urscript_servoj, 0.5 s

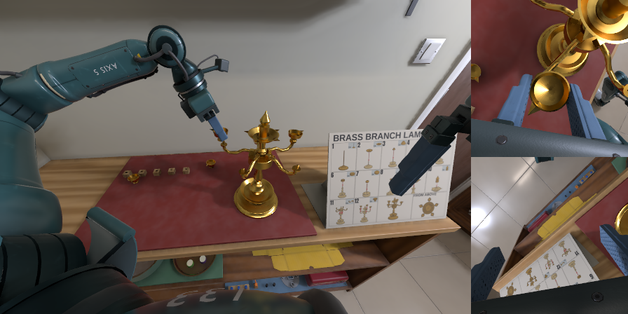R joints 139 43 -100 115 -48 97 -109, 320 -148 343, 0 0 -100, 0 100 0, 110. L joints 122 68 -98 114 -71 80 3, 433 242 285, 29 -30 -91, -71 -70 1, 40. Torso joints 346. Base. Head 26 37. Camera 108 38 487, 72 35 -60, 44 -90 0
servoj([2.4308, 0.7430, -1.7517, 1.9998, -0.8323, 1.6907, -1.8983]) # right
rq_move(0) # right
servoj([2.1313, 1.1801, -1.7100, 1.9951, -1.2323, 1.3943, 0.0559]) # left
rq_move(162) # left
set_torso([0.346])
set_base([0.000, 0.000, 0.0000])
set_head([0.4510, 0.6490])

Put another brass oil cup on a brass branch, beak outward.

servoj([2.0957, 1.1614, -1.7192, 1.9707, -1.2597, 1.3599, 0.0423]) # left
rq_move(253) # left
set_base([0.000, 0.000, 0.0002])
